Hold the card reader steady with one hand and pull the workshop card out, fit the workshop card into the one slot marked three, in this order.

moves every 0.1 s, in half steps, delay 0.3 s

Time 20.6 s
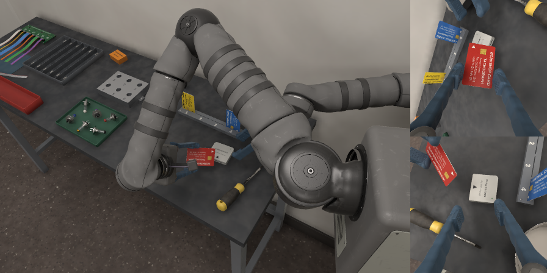C549 R511704406444582512521501598056e630644393 L478698397542565563480574436053e489602405

L520490574550564564500
L521494577552564565500
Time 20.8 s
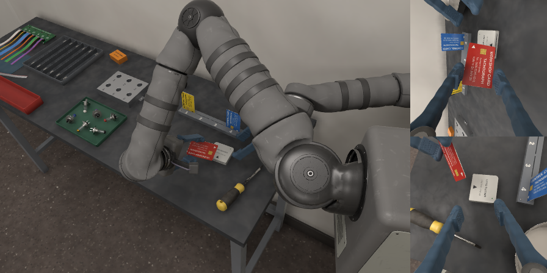C549 R511704406444582512521501598056e630644393 L479697404543564564453576455053e492597404

L522498578553562566500
L524502582555562564500
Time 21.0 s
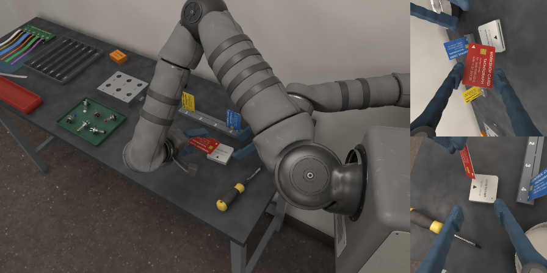C549 R511704406444582512521501598056e630644393 L481696410544562565432570479053e494593404

L525506585553558563500
L528510584546550556500
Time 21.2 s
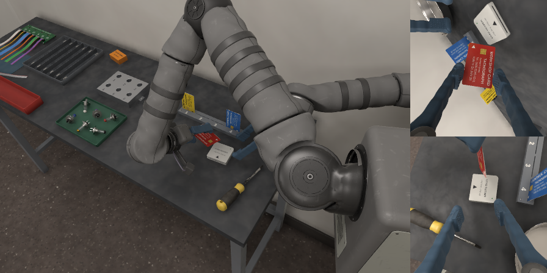C549 R511704406444582512521501598056e630644393 L483695417544560566417556505053e496590403

L530514578537540544500
L532518565523526529500e521510515
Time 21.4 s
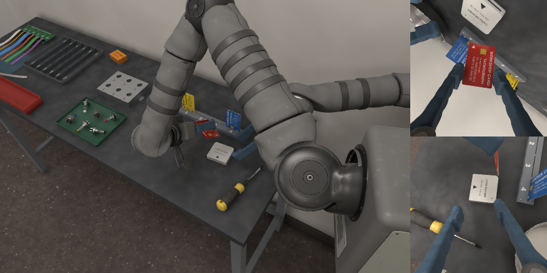C549 R511704406444582512521500598056e630644393 L485695425545558567411535530053e497589403

L528520553514512515500
L523516536505504506500
